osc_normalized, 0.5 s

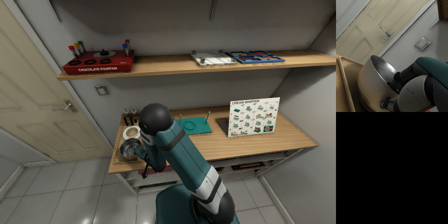R 397 320 67, 35 31 -88, 66 59 47, 0, tips 16 39 124, 24 52 125, 5 54 125. Base. Head -7 44. Camera 22 162 800, 72 -9 -69, -13 -99 0

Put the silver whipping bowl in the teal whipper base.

[0.135, -0.120, 0.488, 0.005, 0.009, -0.099, 1.00, 0.008, 0.049, -0.040, -0.001, -0.028, -0.024, 0.000, -0.020, -0.013, 0.000, 0.000, 0.000, 0.000, 0.000]
